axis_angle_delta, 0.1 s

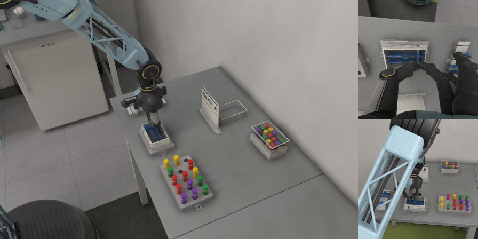R 663 -171 87, 2 14 -99, 11 98 14, 0, tips 0 -11 175, 30 95 176, 0 9 178, -30 95 176. Base. Camera 349 -1009 910, 34 65 -68, 86 -50 -5

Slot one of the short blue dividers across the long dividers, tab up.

position: 0.0 0.0 -0.8; rotation: -0.53 -0.84 -0.10 0.1; gripper: 0.1; thumb: 0.0 0.9 -0.4; index: 0.0 0.0 0.0; middle: 0.0 -1.4 -0.6; ring: 0.0 0.1 0.0
